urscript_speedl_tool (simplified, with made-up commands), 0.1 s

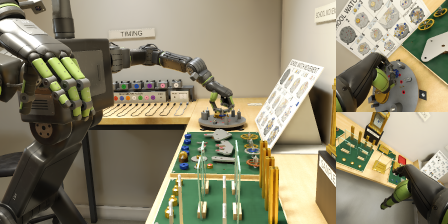R -179 89 472, 0 100 0, 93 0 -36, 96, tips 15 -12 123, 21 106 124, 4 106 125, -13 107 122, -28 104 102. L 212 293 1254, 5 100 0, -94 5 35, 0, tips 18 -36 106, 19 -55 108, 7 -45 62, -10 -43 56, -22 -41 51. Base. Camera 344, -1 21 98, 100 5 0

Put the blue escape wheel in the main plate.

right: speedl(in_tool([0.000, 0.000, 0.000, 0.00, 0.00, 0.00]), a=5)
right: rq_move(0)
right: set_thumb([0.000, 0.000, 0.000])
right: set_index([0.000, 0.000, 0.000])
right: set_middle([0.000, 0.000, 0.000])
right: set_ring([0.000, 0.000, 0.000])
right: set_little([0.000, 0.000, 0.000])
left: speedl(in_tool([0.004, -0.001, 0.037, 0.00, 0.00, 0.00]), a=5)
left: rq_move(254)
left: set_thumb([0.000, 0.000, 0.000])
left: set_index([0.000, 0.000, 0.000])
left: set_middle([0.000, 0.000, 0.000])
left: set_ring([0.000, 0.000, 0.000])
left: set_little([0.000, 0.000, 0.000])
set_base([0.000, 0.000, 0.00])
